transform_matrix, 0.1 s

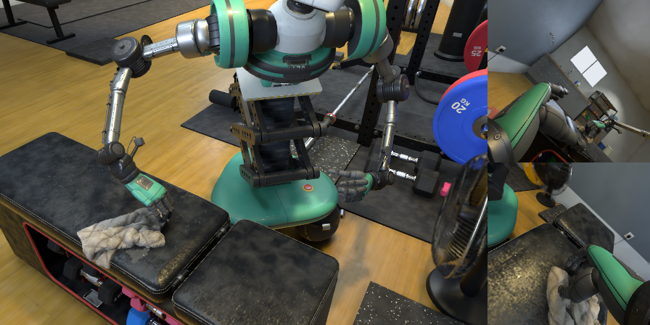R 346 -463 508, -6 3 -100, 57 82 -1, 42, tips 15 19 124, 21 76 125, 4 75 125, -12 76 121, -28 78 109. L 389 76 568, -21 -96 17, -95 16 -29, 96, tips 15 12 123, 21 -106 124, 4 -106 125, -13 -107 122, -28 -104 102. Camera 1169 -402 1268, -78 19 -59, 23 97 1
right matrix: -0.822 0.566 -0.060 0.346 0.566 0.824 0.025 -0.463 0.064 -0.013 -0.998 0.508; gripper: 0.042; thumb: 0.015 0.019 0.124; index: 0.021 0.076 0.125; middle: 0.004 0.075 0.125; ring: -0.012 0.076 0.121; little: -0.028 0.078 0.109
left matrix: -0.249 -0.945 -0.211 0.389 0.218 0.158 -0.963 0.076 0.944 -0.286 0.167 0.568; gripper: 0.096; thumb: 0.015 0.012 0.123; index: 0.021 -0.106 0.124; middle: 0.004 -0.106 0.125; ring: -0.013 -0.107 0.122; little: -0.028 -0.104 0.102

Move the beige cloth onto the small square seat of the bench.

right matrix: -0.820 0.570 -0.057 0.369 0.570 0.822 0.020 -0.464 0.059 -0.016 -0.998 0.514; gripper: 0.038; thumb: 0.015 0.022 0.124; index: 0.021 0.075 0.125; ring: -0.012 0.074 0.121; little: -0.028 0.075 0.109
left matrix: -0.249 -0.945 -0.211 0.389 0.219 0.158 -0.963 0.076 0.944 -0.286 0.167 0.568
